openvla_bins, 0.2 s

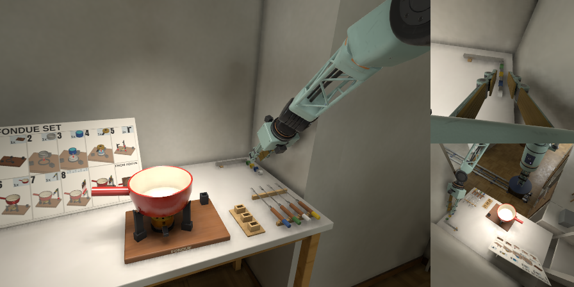R 189 59 1035, -21 44 87, 95 -13 29, 34. Camera 1200, 3 -94 -34

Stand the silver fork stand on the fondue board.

128 132 130 128 128 128 49
